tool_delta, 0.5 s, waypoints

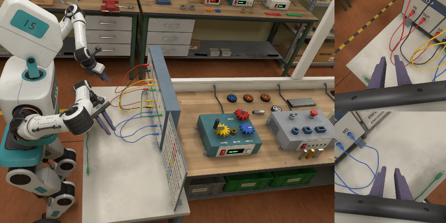R -138 1055 941, 50 85 -15, -62 23 -75, 22. L -220 1017 1292, 36 84 41, 86 -12 -50, 22. Base. Camera 1204, 9 68 72, 99 -13 0

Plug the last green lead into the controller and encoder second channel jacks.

R514656533449518543500 L421404534545508454500 B500500500
